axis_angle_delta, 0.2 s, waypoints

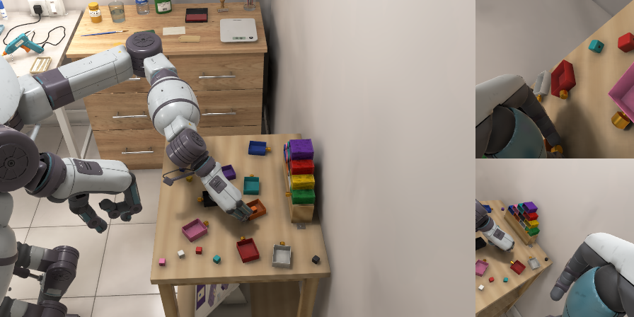R 544 -315 1209, 0 1 -100, 91 42 0, 11, tips 21 35 153, 23 80 154, 9 54 92. L 784 5 821, 43 18 -89, -54 84 -10, 0, tips 20 -43 153, 24 -73 154, 9 -54 92. Base. Camera 744 -831 1834, 3 72 -69, 100 -5 -1

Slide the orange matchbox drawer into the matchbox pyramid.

right position: 0.1 0.0 0.0; gripper: 1.2; thumb: 0.0 0.0 0.0; index: 0.0 0.0 0.0; middle: 0.0 0.0 0.0
left position: 0.1 0.0 0.3; rotation: -0.58 0.58 -0.58 0.9; gripper: 0.0; thumb: 0.3 -1.3 -0.4; index: 0.2 1.1 -0.4; middle: 0.0 0.0 -0.4
base: 0.0 0.0 0.0
